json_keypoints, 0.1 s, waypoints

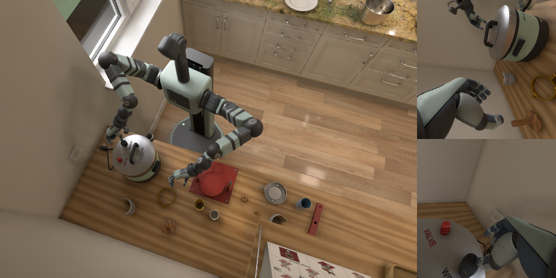R 510 -167 267, 31 23 -92, 63 -78 1, 25, tips -1 14 103, 12 66 105, 6 36 62, -8 34 55. L 547 248 285, 53 6 -84, -36 92 -16, 44, tips 13 -10 104, 18 -67 105, 3 -67 105, -10 -68 102. Base. Camera 709 510 1527, -33 -18 -93, -47 88 0
{"right": {"points": [473.0, -195.5, 377.7, 496.3, -149.9, 266.9, 524.6, -184.9, 267.5], "thumb": [-1.2, 13.5, 103.1], "index": [12.3, 65.7, 105.2], "middle": [5.6, 36.4, 61.8], "ring": [-8.4, 33.7, 55.4]}, "left": {"points": [482.8, 241.7, 386.7, 535.2, 278.0, 280.0, 558.1, 219.0, 290.6], "thumb": [12.7, -10.5, 104.4], "index": [18.1, -67.1, 104.8], "middle": [3.4, -67.3, 104.9], "ring": [-10.4, -67.6, 102.1]}, "base": [0.0, 0.0, 0.000]}

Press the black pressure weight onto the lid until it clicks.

{"right": {"points": [473.6, -194.6, 378.0, 497.8, -149.1, 267.4, 526.1, -184.2, 268.3], "thumb": [11.8, 12.5, 104.1], "index": [12.0, 65.6, 105.2], "middle": [5.6, 36.5, 61.3], "ring": [-8.4, 33.8, 54.5]}, "left": {"points": [484.0, 241.7, 385.4, 535.9, 277.7, 278.5, 559.2, 219.1, 289.2], "thumb": [12.9, -10.8, 104.4], "index": [18.1, -67.2, 104.8], "middle": [3.5, -67.4, 104.9], "ring": [-10.4, -67.8, 102.1]}, "base": [-0.3, 0.3, 0.000]}
